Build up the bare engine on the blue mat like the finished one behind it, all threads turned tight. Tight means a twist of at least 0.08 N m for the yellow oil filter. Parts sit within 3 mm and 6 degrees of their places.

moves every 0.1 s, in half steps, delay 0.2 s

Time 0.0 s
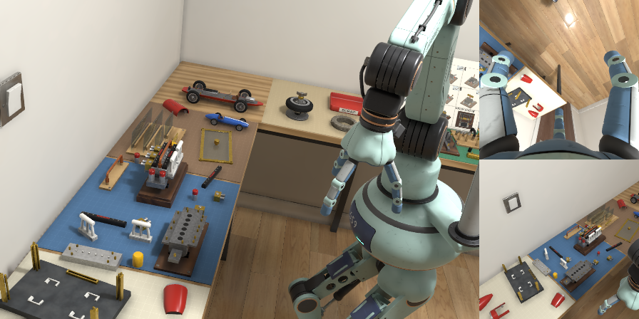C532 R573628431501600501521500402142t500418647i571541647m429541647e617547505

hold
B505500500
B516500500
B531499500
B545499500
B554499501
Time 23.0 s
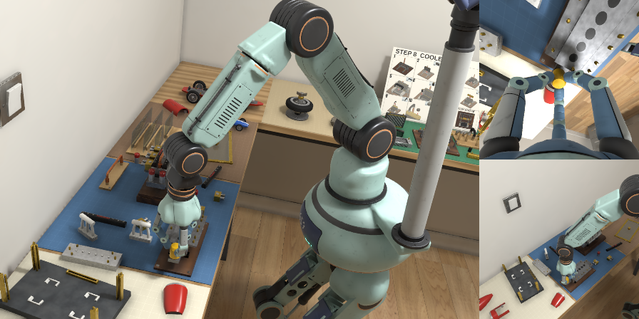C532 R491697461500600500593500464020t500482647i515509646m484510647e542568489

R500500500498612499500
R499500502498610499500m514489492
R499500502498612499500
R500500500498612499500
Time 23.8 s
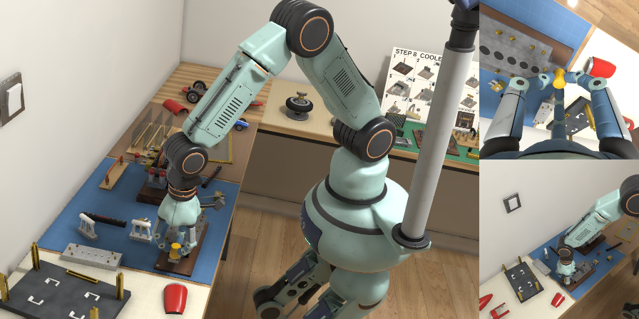C532 R491697460500600500455500411019t500483647i515509646m484510647e542568489

R499500502498612499500
R499500502500610500500
R499500504500610500500
R499500504500612500500i486493493m512488492
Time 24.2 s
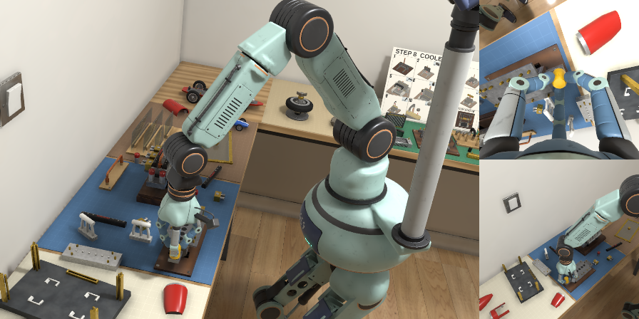C532 R491697460500600500404500473019t500483647i515509646m484510647e542568489

R501500504498612499500
R501500503498610499500
R501500503500612500500
R501500503500612500500
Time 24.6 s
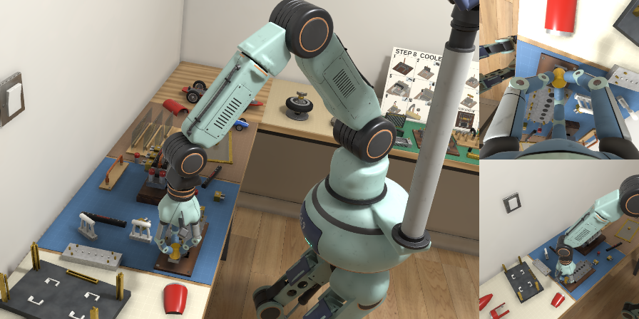C532 R491697460500600500415500553019t500483647i516508646m484509646e542568489

R501500503500612500500
R501500503500612500500
R501500503500612500500
R501500503500612500500t500509496i489495495m509492495
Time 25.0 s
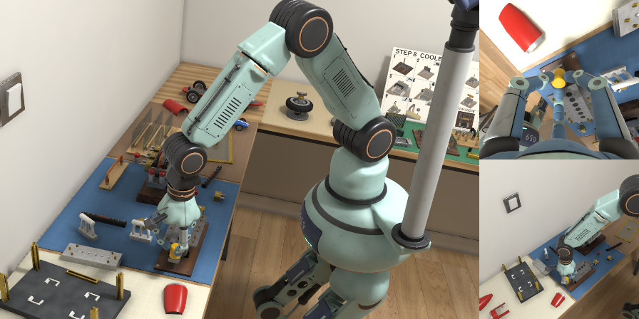C532 R491697460500600500481500598019t500482647i515508646m484508646e542568489

R501500503498612499500t500503499i496498499m503497499
R501498503498604499500t500499500i501501500m499501500
R502496501500566500500t500497500i503502500m498502500
R502494501502516501500t500496499i505503499m496503499
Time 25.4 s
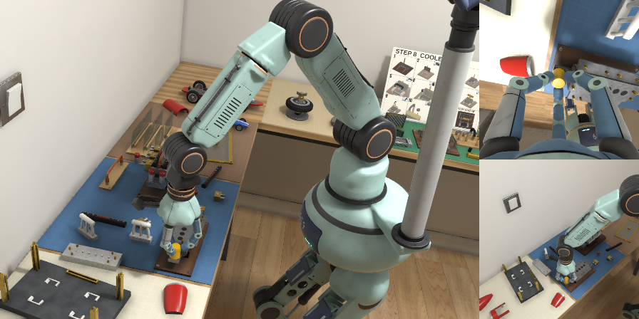C532 R491697461500600499560501580021t500481648i515508647m483508647e542568489

R500494500500458500500t500495499i505503500m496503500
R500498500500414500500t500497499i503502500m498502500
R500500500502394501500
R500500500502390501500t500501500
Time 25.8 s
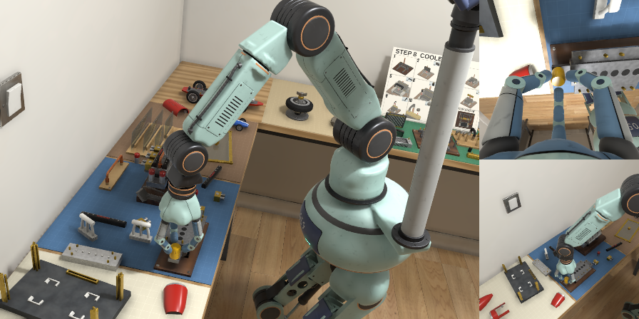C532 R491696461500600500557500582031t500476647i520511646m479511646e542568490

R500500500500388500500
R500500500500390500500
R500500500502392501500
R500500500502392501500
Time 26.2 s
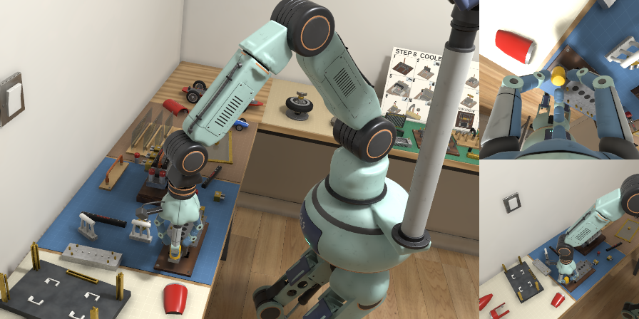C532 R491696461500600500479500598031t500476647i521511646m479512647e542568489

R498500499500390500500
R497500501501388498500
R500500500502390501500
R500500500502392501500
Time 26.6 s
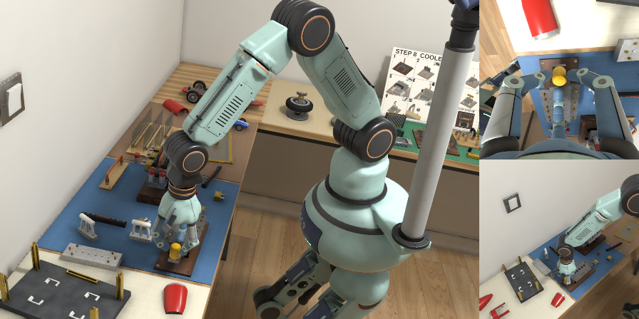C532 R491696461500600500414500552031t500477647i521511646m480511646e542568489

R500500500500390500500
R500500500500390500500
R500500500500390500500
R500500500502392501500
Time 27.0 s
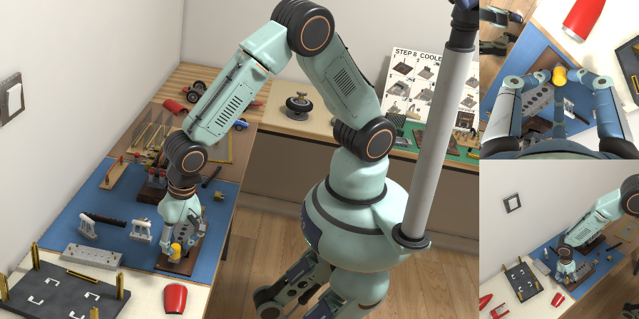C532 R491696461500600500404500473031t500477647i521511646m480512646e542568489

R500500500502390501500
R500500500502392501500
R500500500500390500500
R500500500500390500500
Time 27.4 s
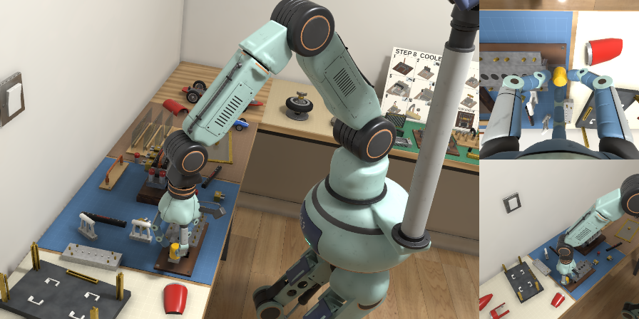C532 R491696461500600500454500411031t500477647i521511646m480512646e542568489

R500500500502390501500
R500500500502390501500t500505500i496498500m504498500
R500500500502390501500
R500502500500398500500t500505500i496498500m504498500
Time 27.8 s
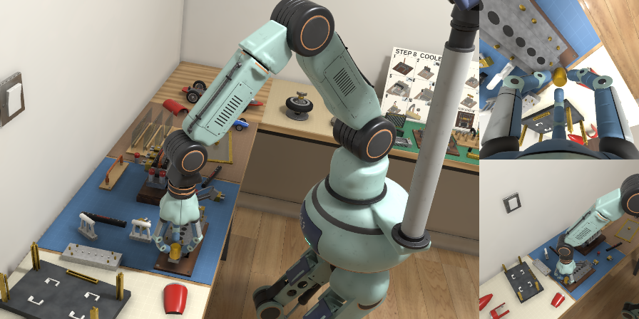C532 R491696461500600500533500406031t500477647i520511646m480512646e542568489

R500504500500436500500t500505500i496498500m504498500
R500508500500484500500t500503500i496498500m501500500
R502506501500538500500t500501500i499500500
R502504501500580500500t500505497i495497497m507496496
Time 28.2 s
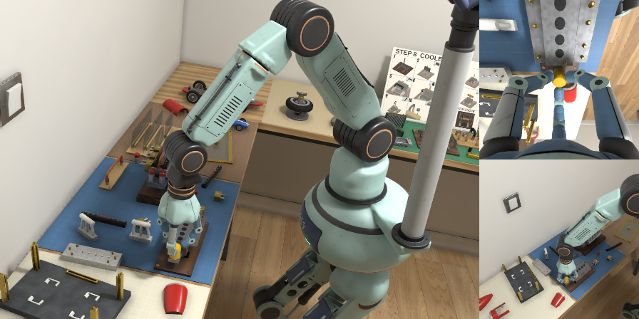C532 R491696461500600500579500439022t500482647i516509647m483510647e542568489

R500502500500598500500t500509495i490495494m512492493
R500502500500602500500t500512494i487493493m515490492
R500500500498602499500
R500500500498602499500
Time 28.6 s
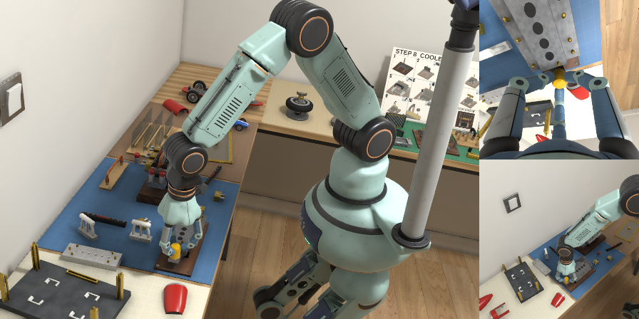C532 R491697461500600500534500406020t500483646i515508646m483510646e542568489

R500500500500602500500
R500500500500600500500i487494493m513490493
R498500499498600499500
R497500501498602499500
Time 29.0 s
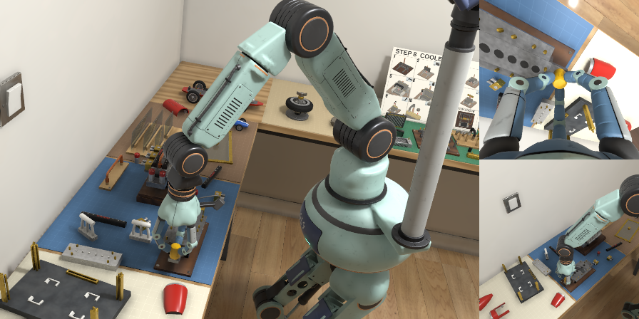C532 R491697461500600500460500408019t500484646i516508646m484510646e542568489

R499500502500602500500
R499500502500602500500
R499498502498600499500i485495493m512489493
R499498502498602499500
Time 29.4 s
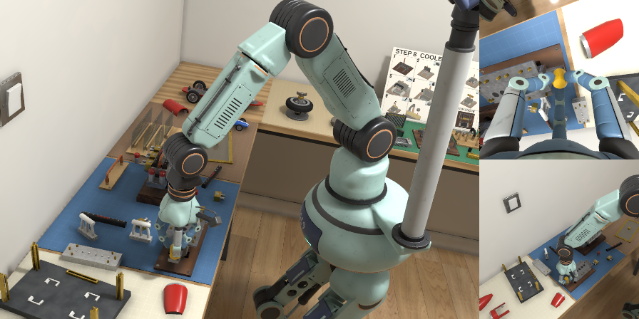C532 R491697460500600500408500461019t500484646i516508646m484510646e542569489

R499500504500602500500
R499500504500598500500
R499498504500586500500
R499498504500572500500i484497493m510489494
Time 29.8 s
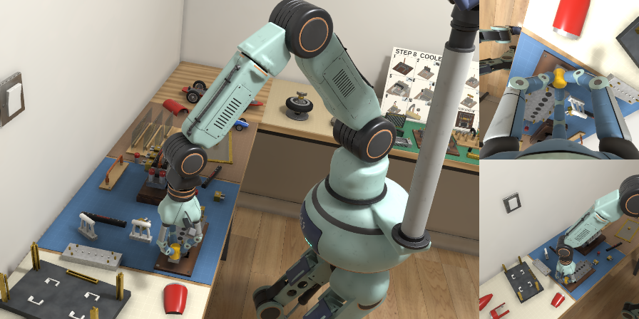C532 R491697460500600500406500535019t500483646i516507646m485510646e542569489

R499500502500568500500
R499500502500566500500i483500493m509489494
R499500502500566500500
R501500503500566500500i483500493m507486494
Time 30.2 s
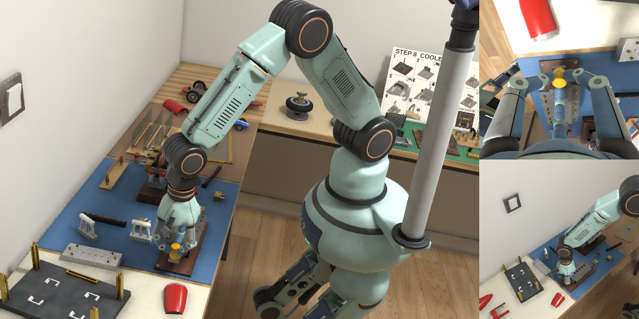C532 R491697460500600500438500578020t500483646i517505646m486511646e542569489

R501500503500568500500
R501500504500562500500
R501500503500540500500
hold
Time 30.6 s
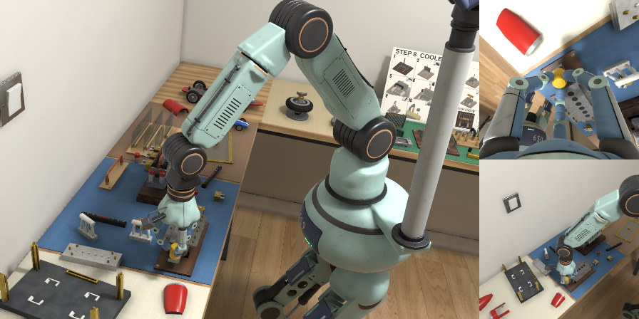C532 R491697460500600500481500598019t500482647i516507646m486511646e542569489

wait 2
Rt500506497i492499497m505494497
Rt500499500i499500500m501500500
Rt500498500i502501500m498501500
Rt500496500i503503500m496502500
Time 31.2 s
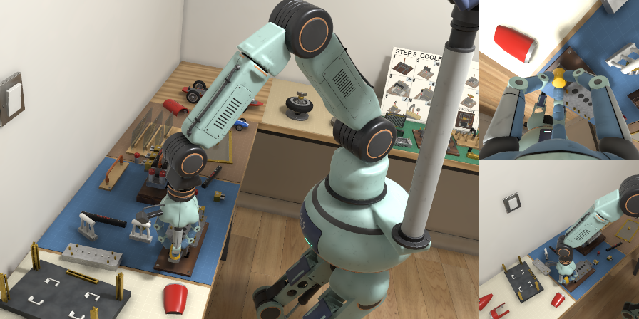C532 R491697460500600500492500600021t500481647i518506646m484508646e542569489

Ri503503500m496502500
Rt500498500
Rt500498500i501501500
Ri500502500m499501500
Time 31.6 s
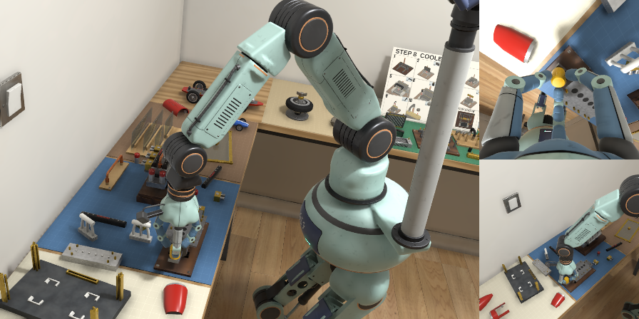C532 R491697461500600500493500600030t500477647i521509646m480510646e542569489

Rm499501500
Ri500502500
hold
Rm500501500
hold
R500492500
R500480500
R502470513500494500500t500503499i498499499m502499499
R504464537500484500500t500506498i493497498m506496498
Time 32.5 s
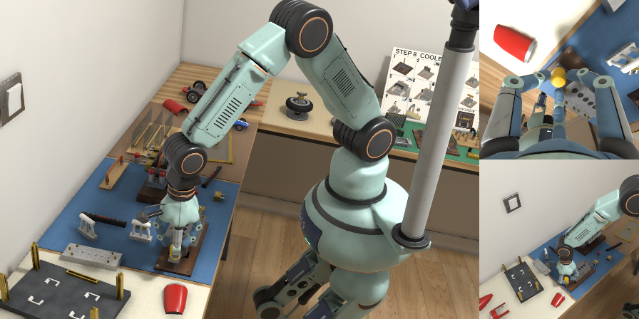C532 R491696461500600500493500600032t500476647i521512646m479512646e543568489

R505474563500476500500t500502499i498499499m502499499
R508492581500468500500t500505498i494497498m506497498
R508506592500464500500t500500501i500500501m500500501
R509510596500464500500t500504499i495497499m505497499
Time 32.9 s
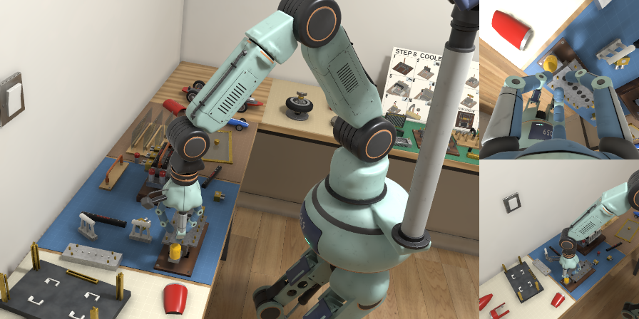C532 R492690470500600500479500598024t500480646i517510645m483510645e546562496

R509510594502464501500t500497502i503502502m497502502
R511510597502464501500t500497501
R509510594502464501500
R509510596503464499500
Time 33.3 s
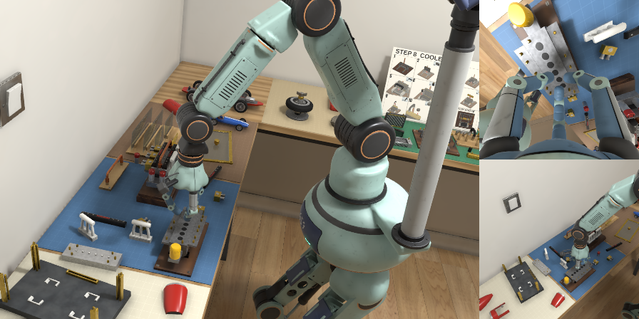C532 R494692491500600500454500589021t500481646i515509645m485509645e547560505

R509510596503464499500
R509510594502464501500
R509510594502464501500
R509510596503464499500
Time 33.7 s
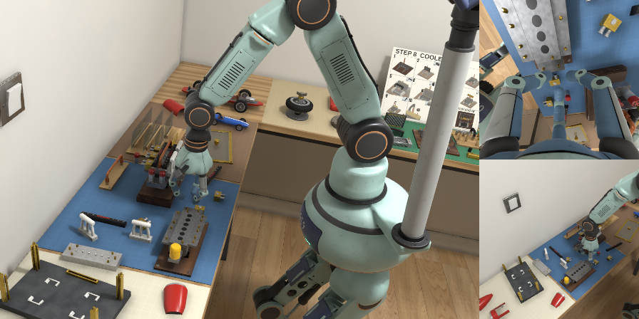C532 R496694512500600500432500573026t500479647i518511646m482511646e547560513

R508518581503466499500
R506530555500474500500
R505534529500484500500
R500526511502492501500
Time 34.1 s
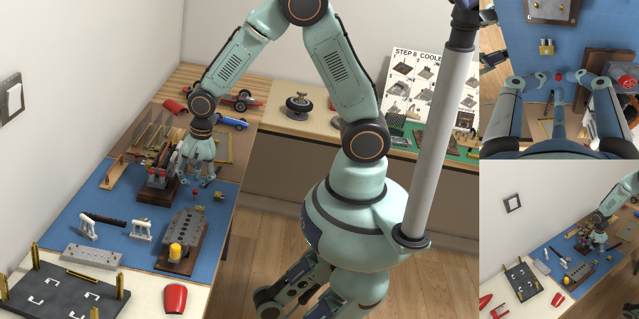C532 R498697530500600500416500554027t500479647i518511646m482511646e544562521

R499516502
hold
R500502500
hold
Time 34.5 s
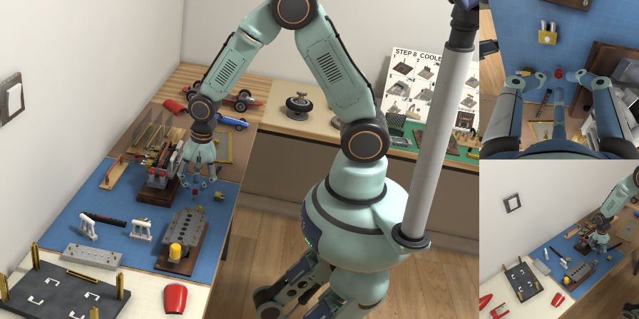C532 R498702533500600500413500549027t500479647i518511646m482511646e541564522

hold
hold
R501512498500502500500
R501524498500506500500
R501526498500506500500
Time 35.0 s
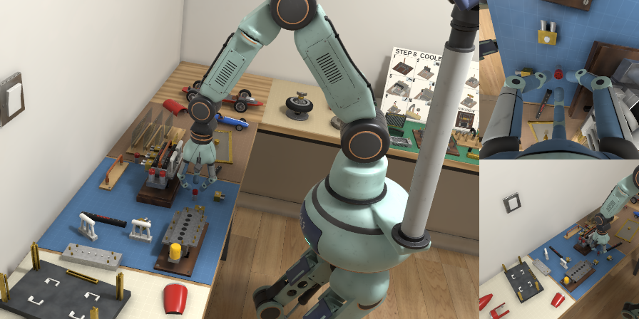C532 R498703533500600500413500550027t500479647i518511646m482511646e541564522

R500520500500504500500
R502512501
hold
R500500500
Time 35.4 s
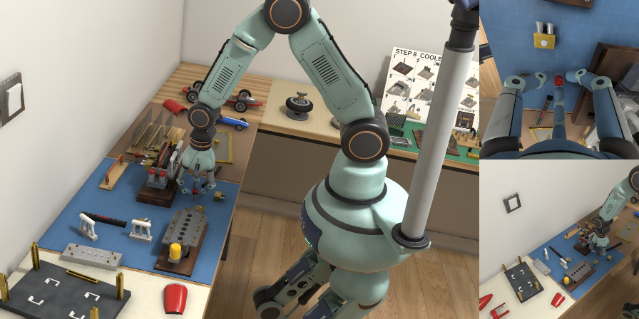C532 R499708532500600500415500553027t500479647i518511646m482511646e538567522

Rt500505500i496498500m504497500
hold
Rt500505500i496497500m504497500
Rt500505500i496497500m504498500
Rt500505500i496497500m504498500
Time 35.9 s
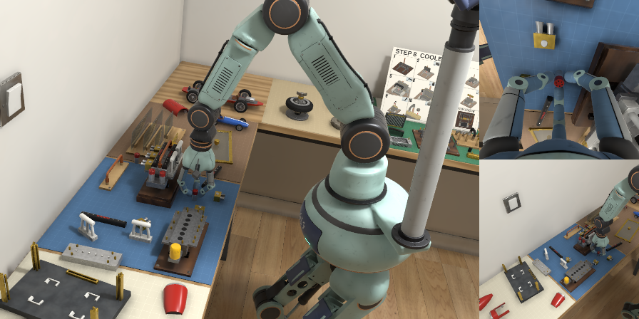C532 R499708532500600500415500553018t500483647i515509647m485508647e538567522

Rt500505500i496497500m505498500
Rt500503498i496498498m504498498
Rt500508495i489494493m511494493
Rt500513492i482490488m517490488
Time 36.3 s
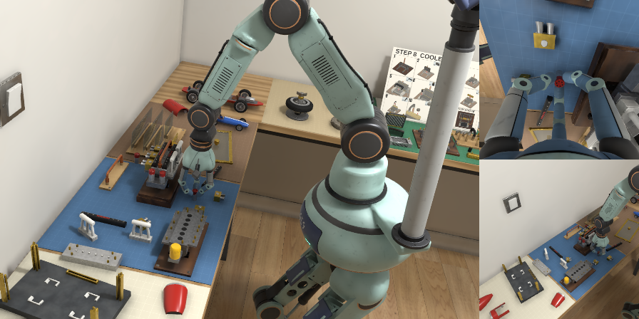C532 R499708532500600500415500553013t500486647i513508648m487508648e538567522

Rt500515492i481489488m518489488
hold
hold
R499486497500502500500
R500470489500506500500
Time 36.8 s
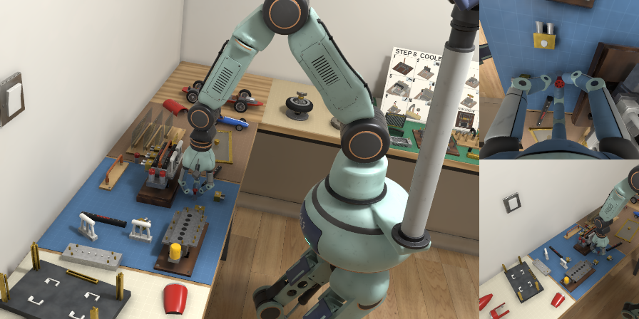C532 R499708532500600500415500553011t500487646i512507646m488507646e538567522

R497460461500514500500
R493456430500522500500
R489452411500526500500
R488450407498528499500
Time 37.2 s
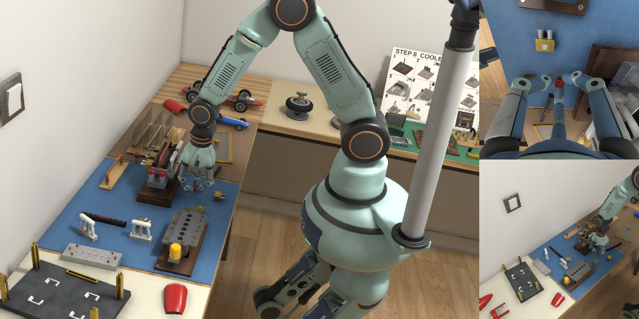C532 R498701527500600500419500559011t500487646i512507646m488507646e543562517

R489454411498528499500
R492464427498522499500
R495486454498514499500
R496506482
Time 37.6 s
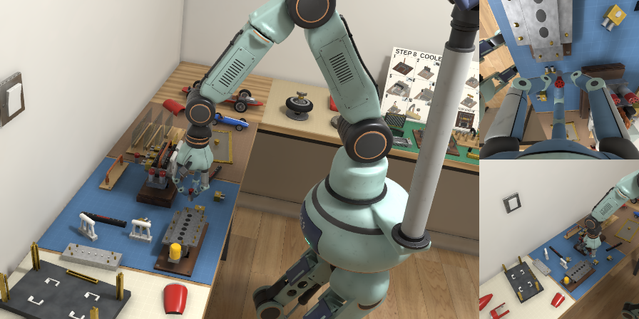C532 R495691508500600501432500574011t500487646i512507646m488507646e549559510

R498512495500502500500
R498508499
hold
hold
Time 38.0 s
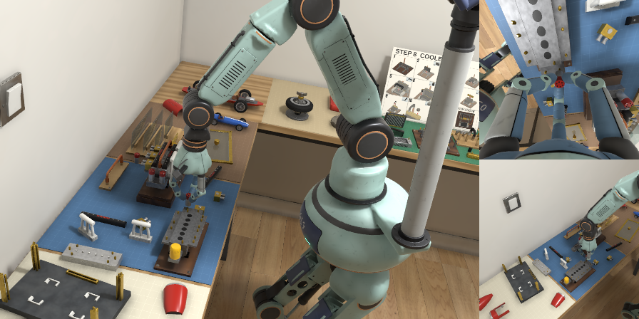C532 R495692503500600501436500577011t500487646i512507646m488507646e548559509

hold
R500506500498502499500
R500510500
R498510499
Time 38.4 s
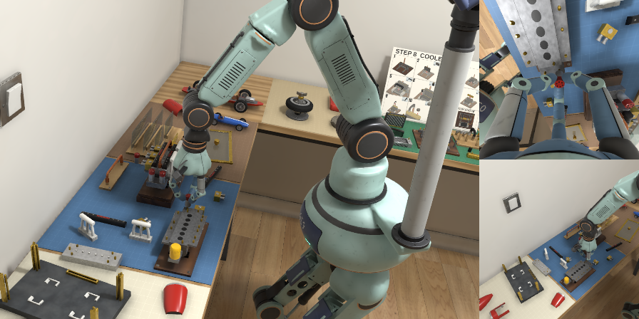C532 R495693503500600500436500577011t500487646i512507646m488507646e547560509

R500508500
R501508498
R500508500
R500508500
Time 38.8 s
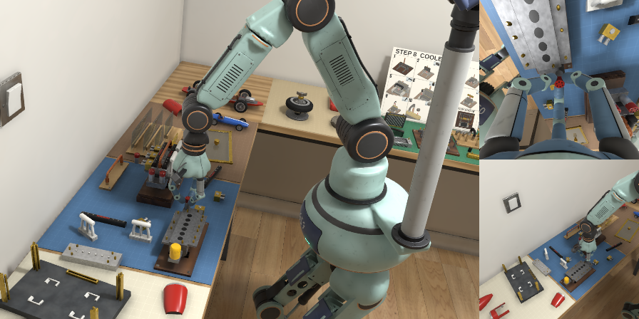C532 R495695503500600500437501577011t500487646i512507646m488507646e546561509

R500508500
hold
hold
Rt500510495i486492492m514493492
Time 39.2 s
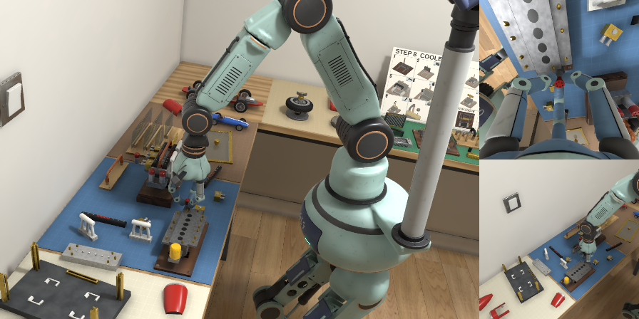C532 R495696503500600500437501577011t500487646i512507646m488506646e545561508

Rt500504499i495497498m505497498
Rt500499500i501500500m499500500
Rt500497500i503502500m497501500
Rt500496500i503502500m497502500
hold
Rt500498500
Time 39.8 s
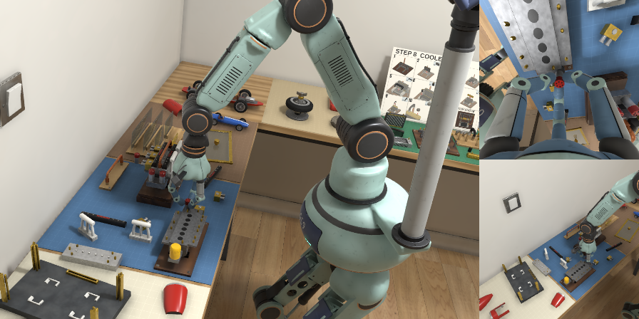C532 R495696503500600500437501577016t500485646i514508646m486507646e545562508

Rt500499500i501501500m499501500
Rt500499500m499501500
Rt500499500
Rt500499500
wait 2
R500484500
R504470506502502501500t500494500i505503500m495503500
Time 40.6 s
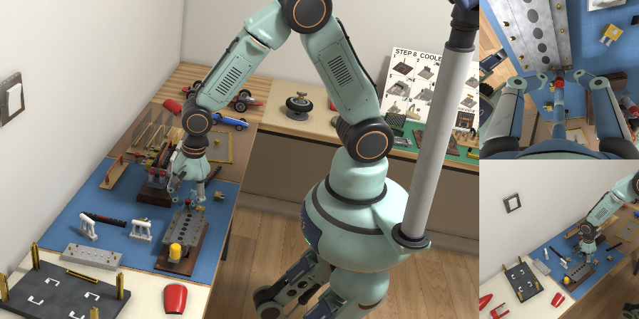C532 R495696503500600500437501577022t500481646i516509647m484509646e545562508

R521472531502508501500
R539486558500516500500
R549508579500520500500
R556526587500522500500
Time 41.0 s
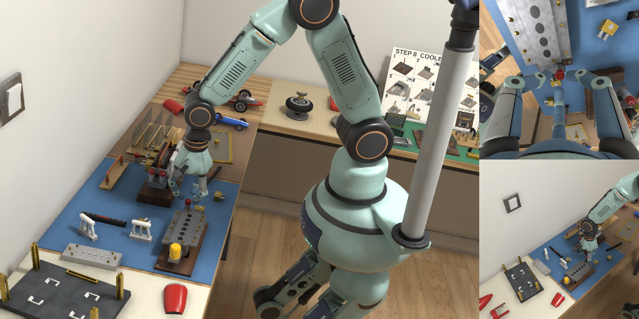C532 R498691508500600500440500580031t500476646i520512646m480512646e551557511

R559532591500524500500
R558534588500524500500
R546540573501520498500
R534546554503518499500
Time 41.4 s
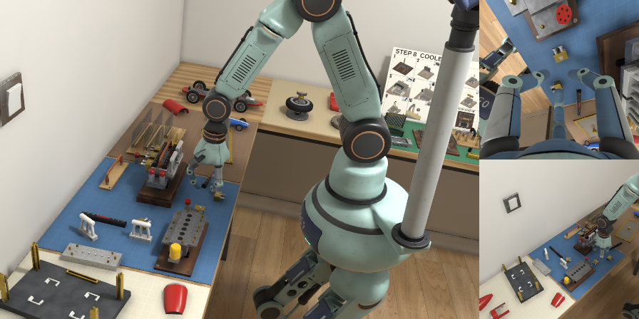C532 R510696526500600499454500589033t500475646i521512647m479512646e551557519

R520540528
R507526509502504501500
R500514500
R500508500500500500500
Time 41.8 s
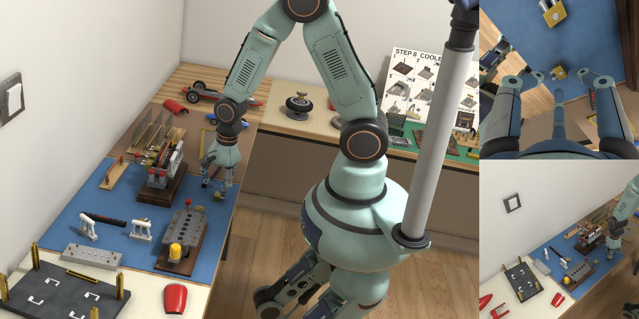C532 R516705536500600500464500593034t500475646i521512647m479512646e546561524

hold
hold
hold
hold
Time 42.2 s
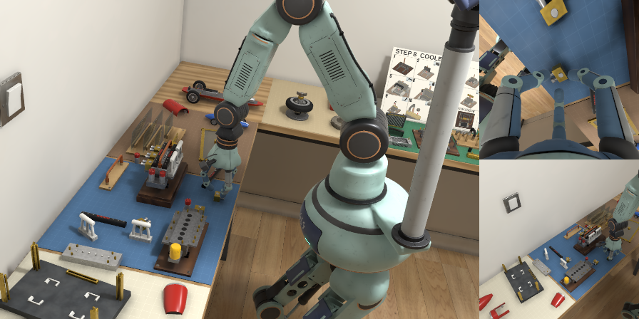C532 R516706536500600500464500593034t500475646i521512647m479512646e545561524

R501512498
R503524499
R503526499
R500520500
R500512500
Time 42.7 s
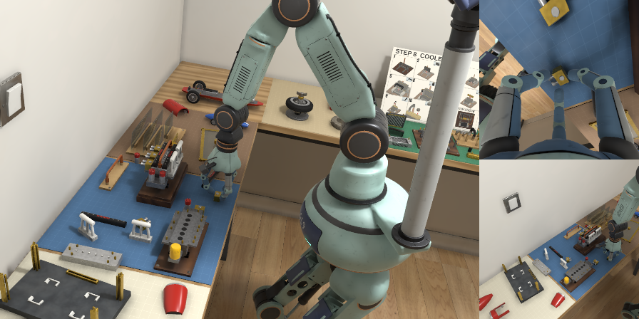C532 R517710536500600500464500593034t500475646i521512647m479512646e542564525

hold
hold
Rt500505500i496498500m504498500
hold
